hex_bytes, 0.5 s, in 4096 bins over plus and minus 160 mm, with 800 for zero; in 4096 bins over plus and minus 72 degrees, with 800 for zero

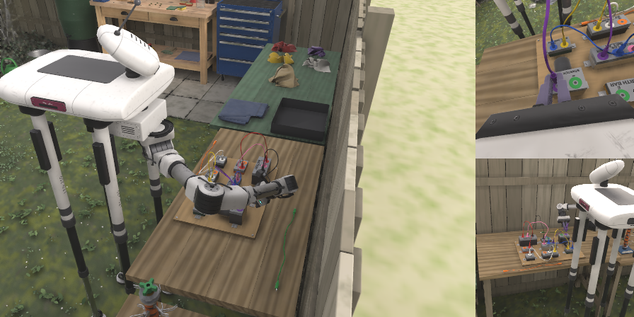R 58 1046 1200, -78 59 22, 28 0 96, 11. Base. Camera 1984, 2 57 82, 100 -4 0

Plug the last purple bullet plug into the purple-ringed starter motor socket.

71E80488D803836801FFF800800800
